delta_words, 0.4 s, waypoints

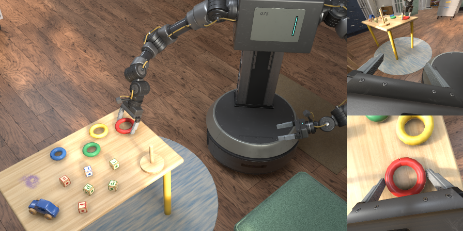R -240 1421 1399, -37 89 -28, -61 0 80, 110. L 496 1389 1315, -94 33 7, 18 31 93, 110. Camera 1896, 0 70 72, 100 0 0

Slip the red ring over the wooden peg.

R right 0 tipaway 0 close 17 L right 0 tipaway 0
